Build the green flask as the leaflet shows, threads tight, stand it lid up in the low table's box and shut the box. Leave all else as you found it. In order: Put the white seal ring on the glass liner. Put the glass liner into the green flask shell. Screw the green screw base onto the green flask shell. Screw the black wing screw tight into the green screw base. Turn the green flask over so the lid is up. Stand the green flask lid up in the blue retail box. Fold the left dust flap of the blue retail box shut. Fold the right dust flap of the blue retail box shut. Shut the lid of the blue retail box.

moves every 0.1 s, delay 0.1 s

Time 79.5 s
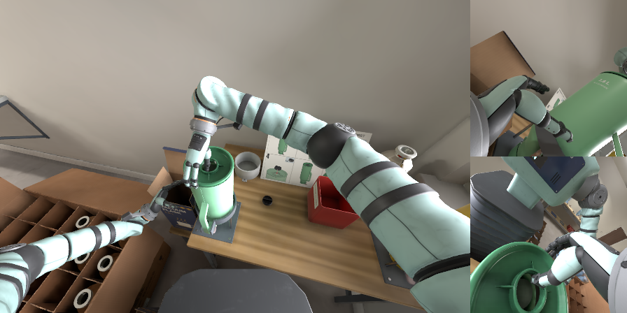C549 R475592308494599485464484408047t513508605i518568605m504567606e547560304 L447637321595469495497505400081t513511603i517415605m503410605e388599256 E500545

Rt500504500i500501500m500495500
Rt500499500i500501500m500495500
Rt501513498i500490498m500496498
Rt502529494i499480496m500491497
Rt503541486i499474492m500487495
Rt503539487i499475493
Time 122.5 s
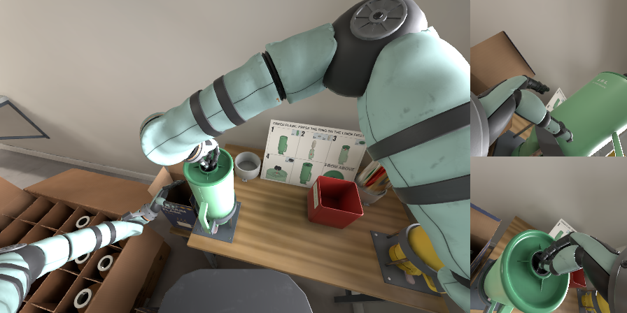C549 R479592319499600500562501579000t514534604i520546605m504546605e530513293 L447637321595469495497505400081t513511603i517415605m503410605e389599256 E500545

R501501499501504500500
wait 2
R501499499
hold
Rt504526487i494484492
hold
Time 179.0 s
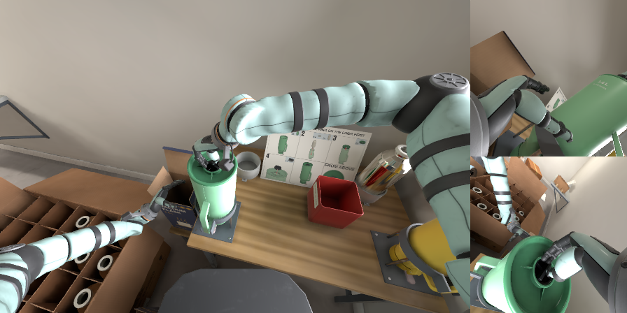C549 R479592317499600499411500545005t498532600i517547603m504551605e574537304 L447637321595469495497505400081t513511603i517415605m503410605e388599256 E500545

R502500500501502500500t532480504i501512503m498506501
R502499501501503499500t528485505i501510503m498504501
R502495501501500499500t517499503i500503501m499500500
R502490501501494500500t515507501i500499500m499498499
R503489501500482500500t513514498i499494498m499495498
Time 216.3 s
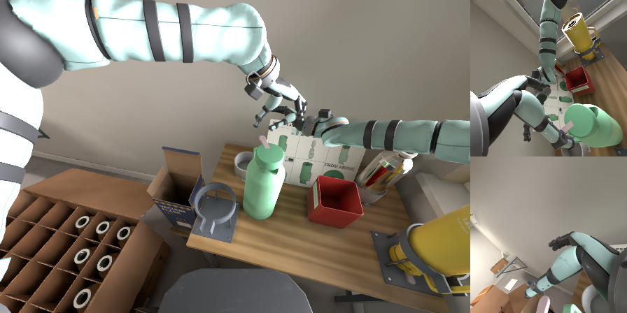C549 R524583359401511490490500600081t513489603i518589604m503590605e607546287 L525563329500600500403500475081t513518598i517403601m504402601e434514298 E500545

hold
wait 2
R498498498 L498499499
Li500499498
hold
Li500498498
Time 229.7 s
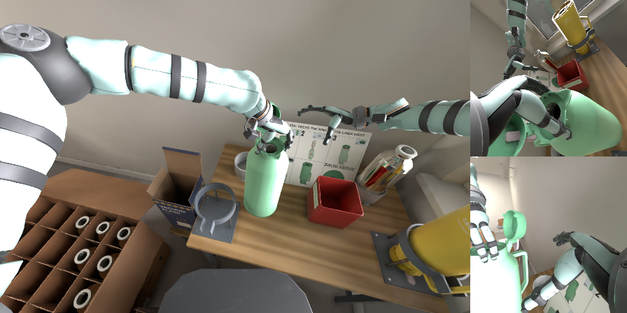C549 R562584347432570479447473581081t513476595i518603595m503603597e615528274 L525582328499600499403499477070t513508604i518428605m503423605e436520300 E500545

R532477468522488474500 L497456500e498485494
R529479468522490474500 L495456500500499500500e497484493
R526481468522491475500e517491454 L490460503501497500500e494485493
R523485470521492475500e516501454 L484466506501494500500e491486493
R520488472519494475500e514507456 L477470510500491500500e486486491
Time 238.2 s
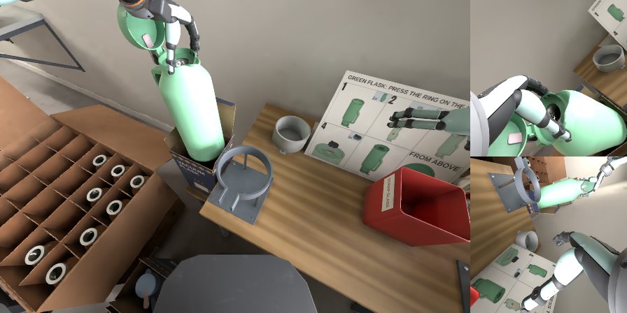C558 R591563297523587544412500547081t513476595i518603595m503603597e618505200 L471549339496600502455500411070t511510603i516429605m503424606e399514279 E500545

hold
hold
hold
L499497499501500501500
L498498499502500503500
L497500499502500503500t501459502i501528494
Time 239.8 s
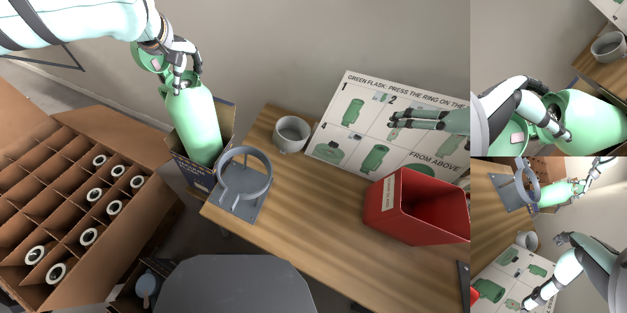C558 R591563297523587544412500547081t513476595i518603595m503603597e618505200 L470563339491599505455500411071t512510603i519430606m504424606e397520280 E500545

hold
L500496499
hold
hold
hold
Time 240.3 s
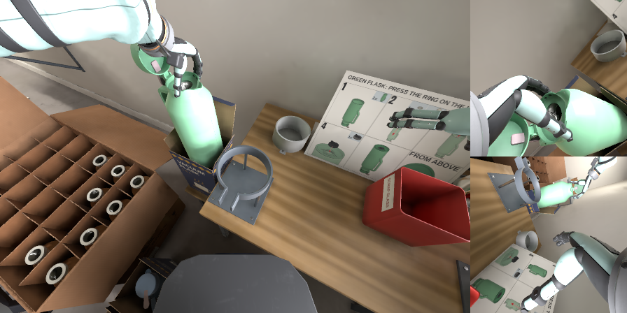C558 R591563297523587544412500547081t513476595i518603595m503603597e618505200 L470563339491599505455500411071t514510603i519430606m504425606e397520280 E500545

L500499498
L501502498500500499500
L502507497499500498500
L502511497499500498500
L502514497499500497500
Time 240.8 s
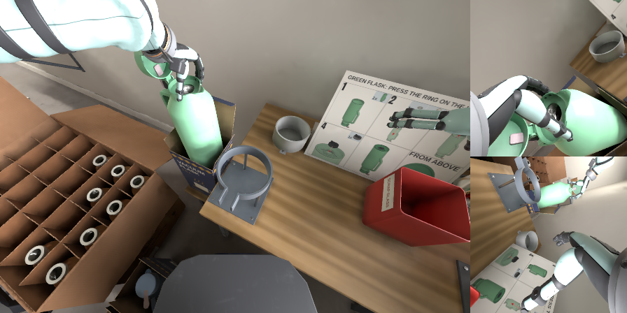C558 R591563297523587544412500547081t513476595i518603595m503603597e618505200 L470567339493600504455500411071t514510603i519430606m504425606e397522281 E500545

L503514497499500497500
L503515496499500497500
L503515496499500497500
L503516497499500497500
L502518498499500498500
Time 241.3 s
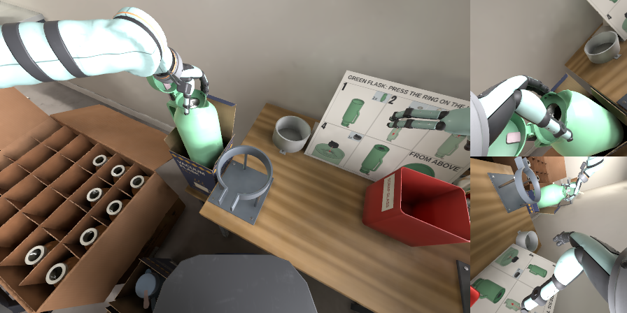C558 R591563297523587544412500547081t513476595i518603595m503603597e618505200 L472577338498600502455501411071t514510603i519430606m504425606e396527282 E500545

L501520498499500499500
L501522498
L500523498500500499500
L500524498
L500525498
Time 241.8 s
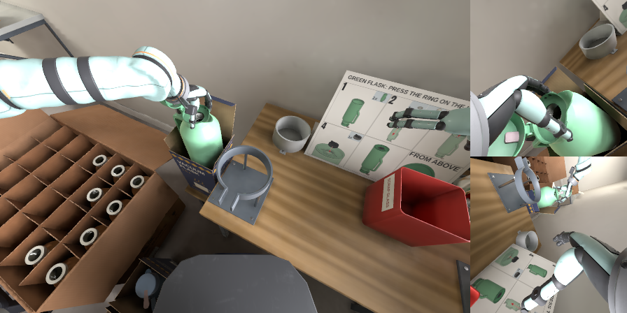C558 R591563297523587544412500547081t513476595i518603595m503603597e618505200 L473592338500600500455501411070t514510603i519430606m504425606e396537283 E500545

L499525499
L499526499
L500528498
L500531498e505519502
L500532499e506520502
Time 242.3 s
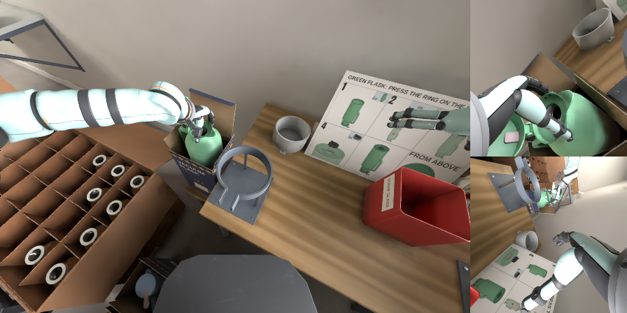C558 R591564298523587544412500547081t513476595i518603595m503603597e618505200 L473610338500600500455501411070t514510603i519430606m504425606e398548284 E500545

L500532498e506522501
L499533498e506523501
L499532499e507523500
L500531498e507523500
L500527498e507520499
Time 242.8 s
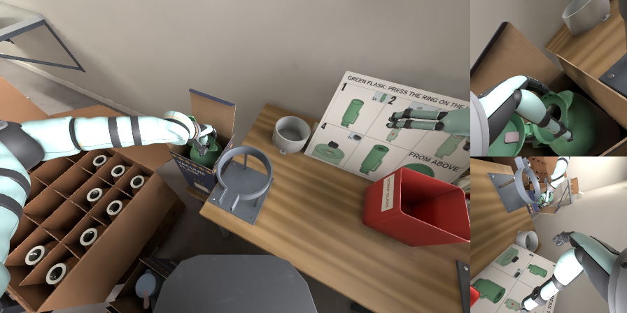C558 R591564298523587544412500547081t513476595i518603595m503603597e618505200 L473628338500600500455500411070t514510603i519430606m504425606e400558284 E500545

L500523498e507517499
L500516499e506512500
L499512499e505510500
L500509499e504508500
L500507499e504507500
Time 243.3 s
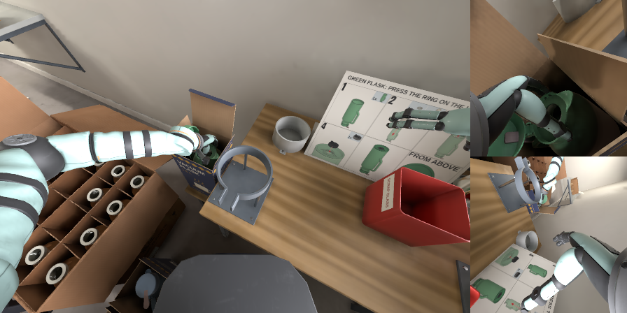C558 R591564298523587544412500547081t513476595i518603595m503603597e618505200 L473640338500600500455501411070t514510603i519430606m504425606e402566284 E500545

L500504499e503505500
L500501499e503502500
Le502501501
L499498498
hold
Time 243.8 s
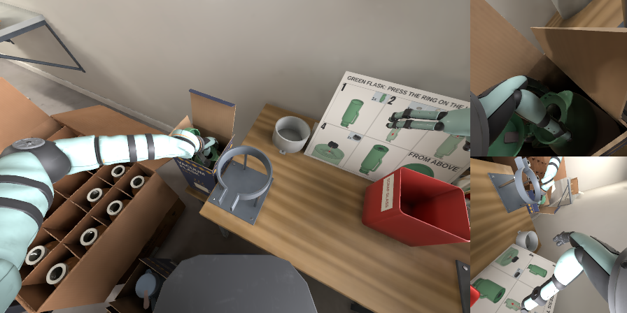C558 R591564298523587544412500547081t513476595i518603595m503603597e618505201 L473643338500600501455501411070t514510603i519430606m504425606e403569284 E500545

R499498499
L499500499t501470504i498521497m500513498
Lt500490503i499507500m500505500
Lt500501500i500499500m500499500
Lm500499500
Lt500501499i500499500m500498500
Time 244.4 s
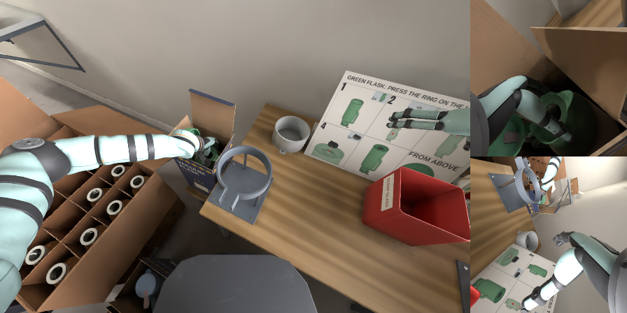C558 R591564298523587544412500547081t513476595i518603595m503603597e618505201 L473643338500600501455501411075t514513602i519428606m504423606e403569284 E500545

Lt500501499i500499500m500498500
Lt499506496i500493500m500493500
Lt498509495i499483498m500484498
Lt499506497i499479495m500487498
Lt500501499i499487496m499492498
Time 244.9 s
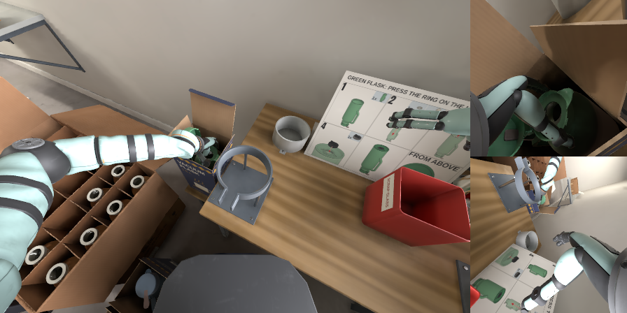C558 R591564298523587544412500547081t513476595i518603595m503603597e618505201 L473644338500600500455501411081t513520598i518411604m504409605e403569284 E500545

Lt501497501i500497498m499499499
Lt502496502
Lt501496502i500499499
L499496499t501496502
L499492499t498497502
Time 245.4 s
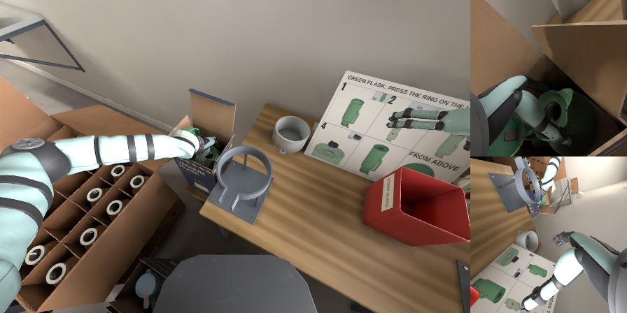C558 R591564298523587544412500547081t513476595i518603595m503603597e618505201 L473643338500600500455501411081t514515601i518411604m503408604e403569283 E500545

L500488499500499500500
L500484500
L499480500
L499476499
L499471499499500500500
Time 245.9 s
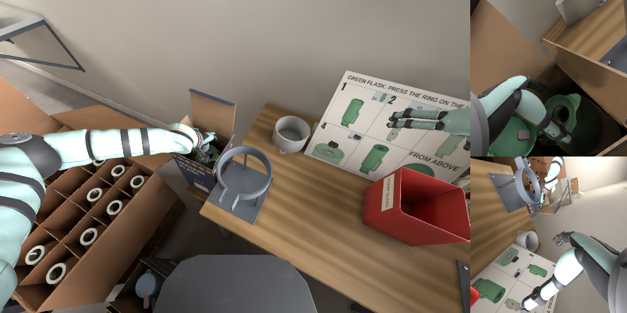C558 R591564298523587544412500547081t513476595i518603595m503603597e618505201 L473634338500600501456501410081t512514602i518412604m503408604e401564284 E500545

L498467500e496476504
L494466502
L488468504
L483471506
L480475507
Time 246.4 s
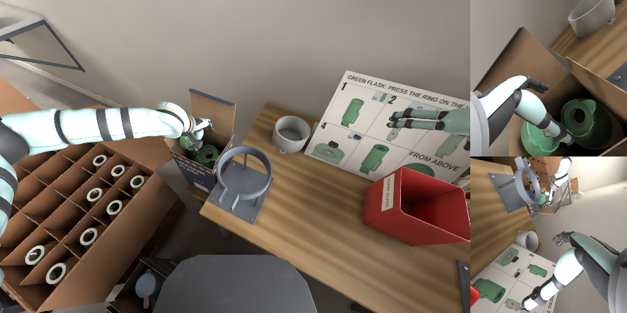C558 R591564298523587544412500547081t513476595i518603595m503603597e618505201 L469619340500600500456500410081t512514602i518412604m503408604e397553284 E500545

L484482506
L489488504
L494493501
hold
hold
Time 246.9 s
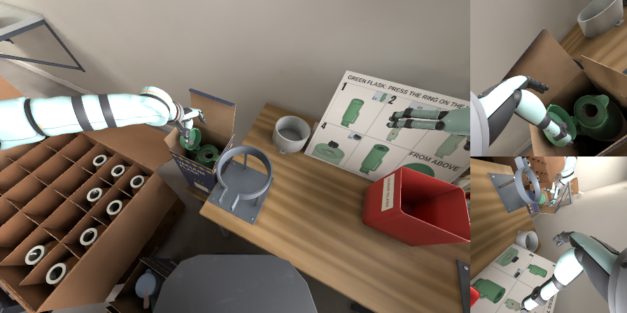C558 R591563298523587544412500547081t513476595i518603595m503603597e618505201 L463612342500600500456500410081t512514602i518412604m503408604e393547282 E500545

L500499499
hold
hold
hold
L500499500
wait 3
L493498502t500493502i500506501m500505501
L485497506t500488502i500512501m500511501
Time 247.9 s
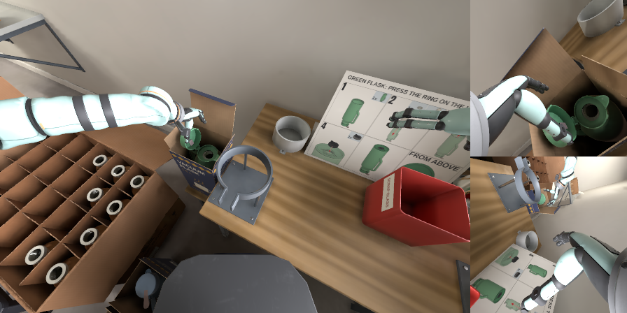C558 R591563298523587544412500547081t513476595i518603595m503603597e618505201 L464612342500600500456500410081t512514602i518412604m503408604e394547282 E500545

L474496511501500500500t500488502i500511500m500511501
L465496514m500510501
L462498516t500491500i500507499m500511500
L462501517t500488500i500511500m500512500
L467505515t500488500i500512500m500512500
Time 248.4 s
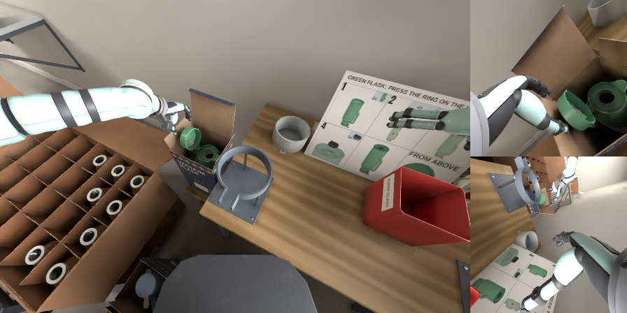C558 R591563298523587544412500547081t513476595i518603595m503603597e618505201 L449612349500600500455500410063t512500604i518425605m503422605e389546278 E500545

L474510512t500488500i500505500m500511500e500504500
L485514507t500496500i500504500m500505500
L496516501t500497500m500504500
L506514496t500497500m500502500
L513510492t501492499i500505499m500503499
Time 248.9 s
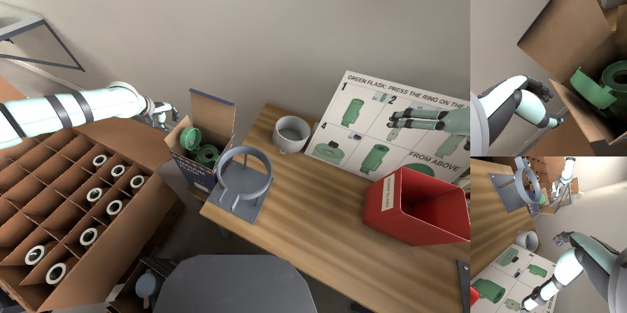C558 R591563298523587544412500547081t513476595i518603595m503603597e618505200 L438618354500600500455500410038t512487604i517437605m503436605e388548277 E500545

L518508490t500499500i500501500m500501500
L520508489t500495500i500504500m500502500
L519510489t500502500i500498500m500500501
L517511490500501500500t500501500
L516510491i501497500m500499500
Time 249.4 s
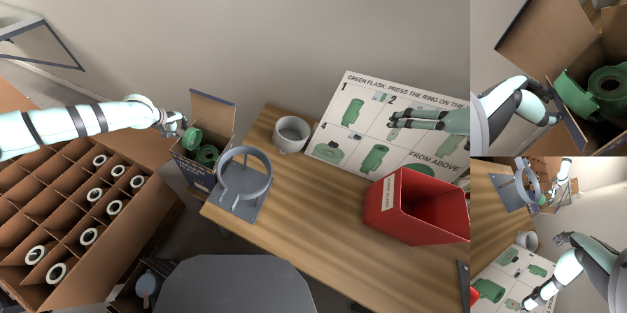C558 R591563298523587544412500547081t513476595i518603595m503603597e618505201 L447625350500600500456500410030t513482604i517440605m503439605e390552278 E500545

L515508491
L516504490
L517500490
L518498490
L518497490
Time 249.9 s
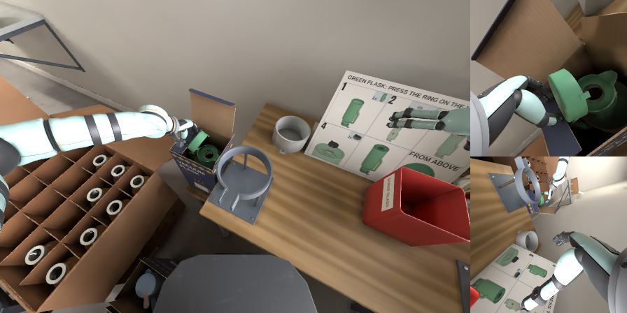C558 R591563298523587544412500547081t513476595i518603595m503603597e618505201 L456628345500600500455500411033t513483604i518437605m503438605e393557280 E500545

L517498490
L517499490
L516500490
L514501491
L513502492
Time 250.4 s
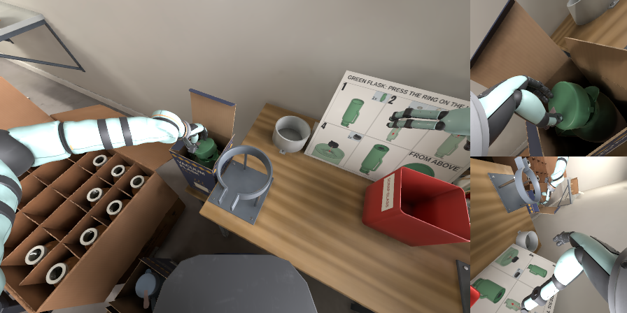C558 R591563298523587544412500547081t513476595i518603595m503603597e618505201 L467629340500600500455500411033t513483604i518437605m503438605e396560282 E500545

L511502493
L509503494e508503504
L506504496
L504504497
L502504498i500501500
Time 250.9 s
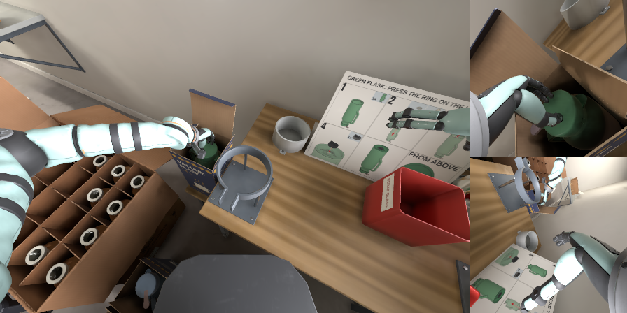C558 R591564298523587544412500547081t513476595i518603595m503603597e618505201 L472631338500600500455500411033t513483604i518437605m503438605e399562283 E500545

L501502499
L500501498
Li499500500
L500501499
hold
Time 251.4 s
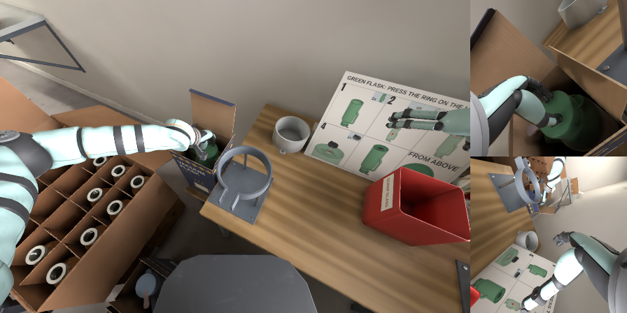C558 R591564298523587544412500547081t513476595i518603595m503603597e618505201 L472632337500600500455500411033t512484604i518438605m503438605e400563284 E500545

hold
L500496499
L501489499500502500500t502500501
L503478499500504500500t501500500
L504471498500504500500
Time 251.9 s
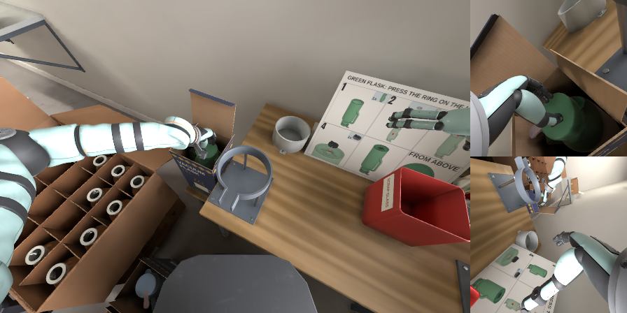C558 R591564298523587544412500547081t513476595i518603595m503603597e618505201 L473629337500600500453500412034t513484605i517438605m503438605e400562283 E500545

L508468498500505500500
L511470497500507500500
L520478493499508500500
L529486490499509500500
L534492489500509500500
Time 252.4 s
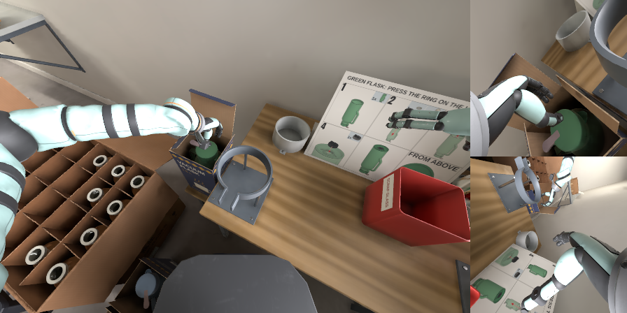C558 R591564298523587544412500547081t513476595i518603595m503603597e618505201 L481615335500600500442500418033t513484604i517438605m503438605e401553286 E500545

L535497488500509500500e524501512
L529505489500507500500e521505509
R499498499 L519511492500504499500e515510505
R496498504501498504500 L507514495
R493498510501496508500 L497514499
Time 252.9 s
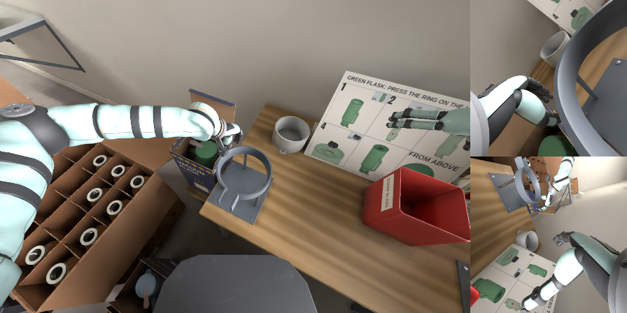C558 R590564299521587545411498546081t513476595i518603595m503603597e619506202 L496619330500600500433500426033t513484604i517438605m503438605e411556291 E500545

R489500518502494514500 L487511503500499500500
R482501525503492519500 L481507506501497500500
R474502531503491523500 L479507507500497500500
R466504534503491524500 L478509506500497500500
R459507533503492521500 L479510506500497500500
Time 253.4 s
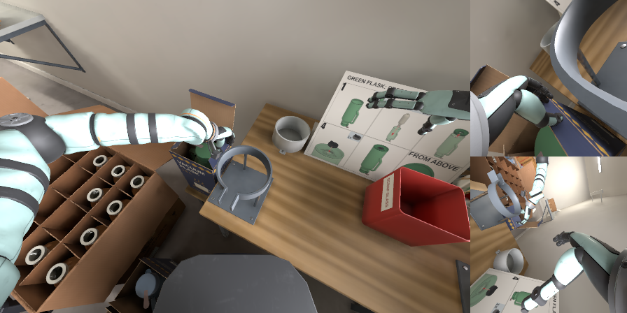C558 R578565313481586548413463532081t513476595i518603595m503603597e628518219 L487625333500600500436500423033t513483604i517438605m503438605e406559288 E500545

R453508529503493517500 L482510505500498500500t499500500
R449509524503495512500 L484503506500498500500
R446511519503497508500 L487495506500498500500
R444511514502499504500 L488481507501496500500
R443511511 L489469509501495500500
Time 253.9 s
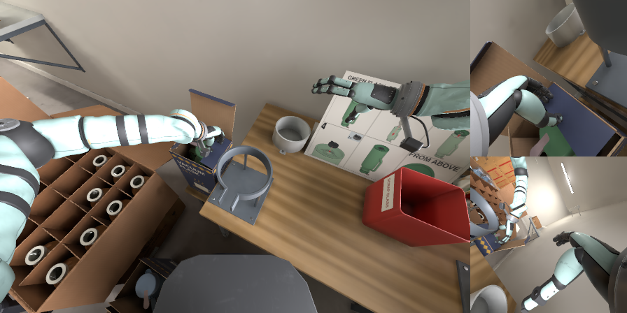C558 R549571326460578548420445523081t513476595i518603595m503603597e627527245 L479624337500600500440500420033t513483604i517438605m503438605e402557286 E500545

R441511507500501498500 L489461510500495500500
R441512504500502495500 L488457512500494500500
R440512502500503493500 L487454514500493500500e498470501
R440512500500504491500e461498551 L487454516499493500500
R440513498500505489500e453494550 L488456520500494500500
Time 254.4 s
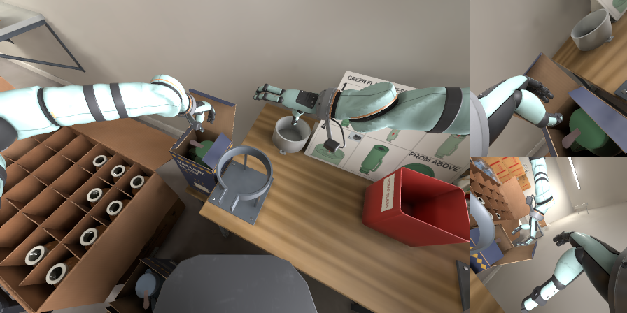C558 R517579329470582548416453527081t513476595i518603595m503603597e612528272 L472601345500600500450500413033t513483604i517438605m503438605e399542285 E500545

R440514496499505487500 L490461525500495500500
R440512495499505486500 L496470532500497500500
R440513493499506485500 L502481539500498500500
R441513492499506485500 L507490546
R441514492499506484500e412486517 L510496548
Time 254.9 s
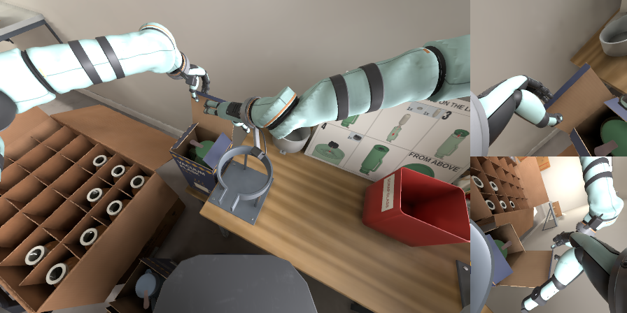C558 R486588327498588547409478536081t513476595i518603595m503603597e575522293 L471588365500600499455499411033t513483604i517438605m503438605e410538291 E500545

R446517492499506485500e415491507 L510503540
R452519493499506487500e424500499 L508510529
R463524496499504490500 L505519516
R474530499500502494500 L502526506502499501500
R484535503500501497500 L502529501
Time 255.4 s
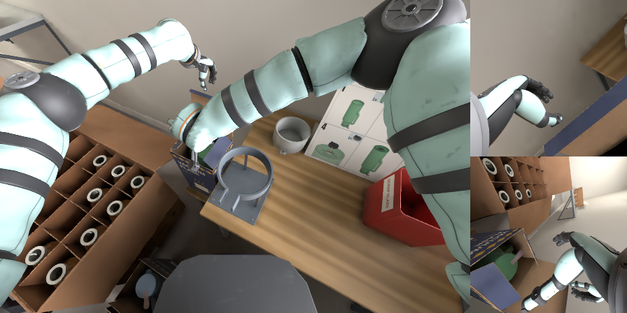C558 R464602326522587545410500544081t513476595i518603595m503603597e539524294 L475596379500600499455499411033t513483604i517438605m503438605e426546296 E500545

R492539505 L502527500
R496538505e490534502 L501519499
R497535503e492531500 L501511498
R499530501e494530500 L500505498
R500525500e496525499
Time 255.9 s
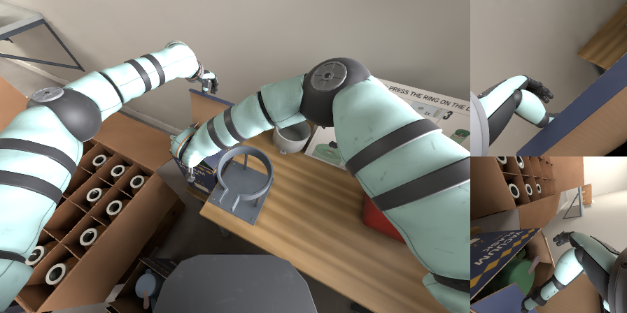C558 R461621328523587544410501544081t513476595i518603595m503603597e533538293 L475605379500600500455500410033t513483604i517438605m503438605e427551295 E500545

R501521499 L501499497
R501516499
R501512499
R501507500
R501504499
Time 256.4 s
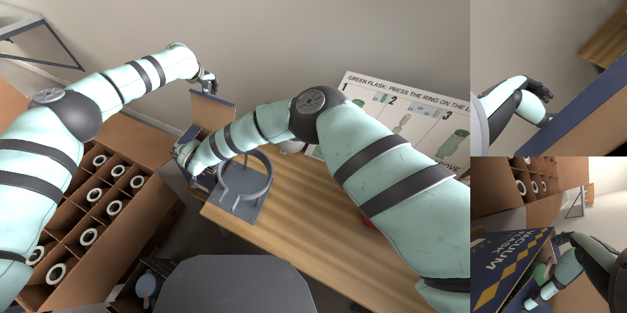C558 R460631328523587544410501544081t513476595i518603595m503603597e531548293 L475606379500600500456500410033t513483604i517438605m503438605e427551296 E500545

R501501499
R501500499
hold
Ri501500501
hold
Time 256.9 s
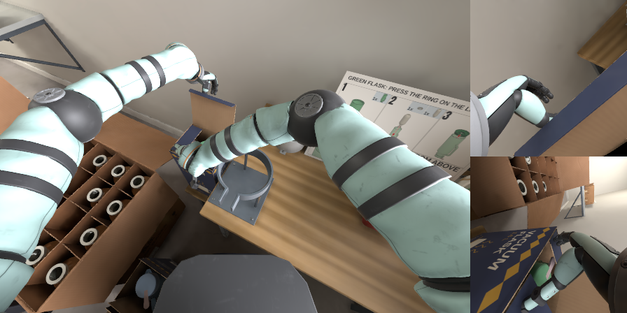C558 R460632328522587545410500544081t513476595i517603595m503603597e531549293 L475606379500600500456500410033t513483604i517438605m503438605e427551296 E500545

Ri501499501
hold
L501497498
Ri502499501
hold
L501498498
hold
Ri502498500
L500497496
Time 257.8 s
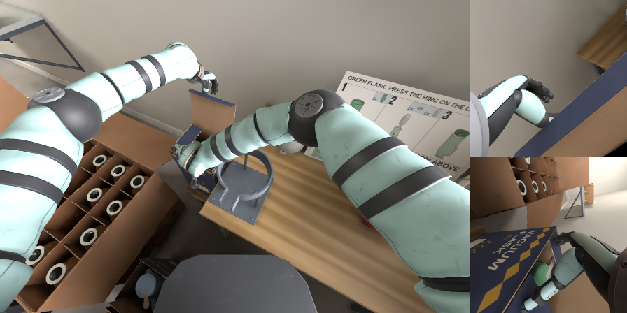C558 R460632328522587545410500544081t513476595i517603596m503603597e531549293 L475605379500600500456500410033t513483604i517438605m503438605e427551296 E500545

L498495492
L495492486
Ri502498502 L491489480500501500500
L489488476
L488490474e473488491
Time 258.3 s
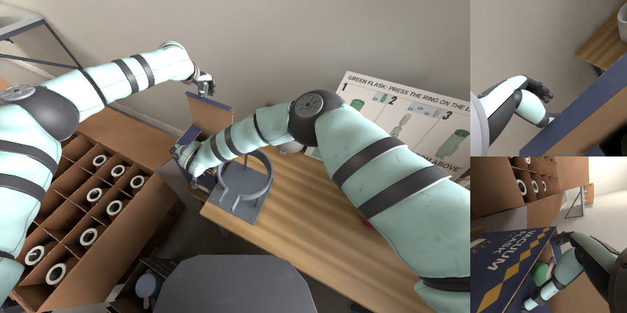C558 R460632328522587545410500544081t513476595i518603595m503603597e531549293 L472602373500600501455500411033t513483604i517438605m503438605e419549294 E500545

L488492474
R501499499 L488494474
L488498473
L488501473
L488503475
